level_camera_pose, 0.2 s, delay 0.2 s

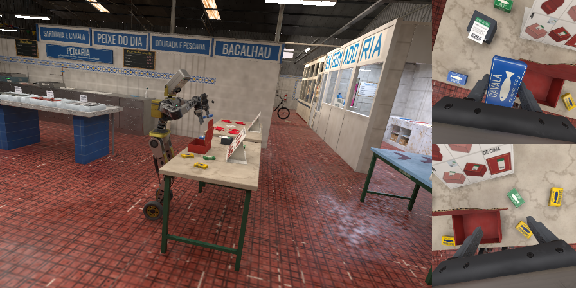R -88 394 2149, 33 94 -2, -7 0 -100, 95. L -43 392 2552, 33 94 -4, -11 0 -99, 59. Base. Camera 711, 3 26 96, 99 -10 0
R478598787533594498493500400095 L489598888533594496489500401059 B500500500

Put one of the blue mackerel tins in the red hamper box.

R469618779520598501517498402095 L486615870521598497486500401049
